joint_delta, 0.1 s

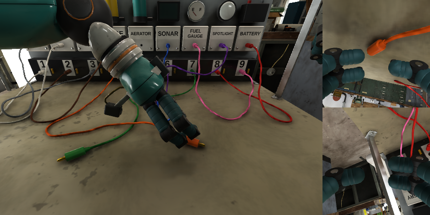R joints 27 66 6 133 47 -83 -26, 501 -345 130, 68 0 -74, 28 93 25, 25, tips 0 -21 129, 12 21 131, -12 21 131. L joints 76 47 -62 110 88 -54 -108, 404 -49 28, -12 -66 -74, 99 -1 -16, 26, tips 0 22 129, 12 -20 130, -12 -21 131. Torso joints 415. Base. Head 0 29. Camera 191 0 192, 88 0 -48, 0 -100 0

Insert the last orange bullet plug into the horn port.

R500500500500500500500499t500500500i500501500m500500500 L509473500443567461379499t500500500i500500500m500501500 B500500500
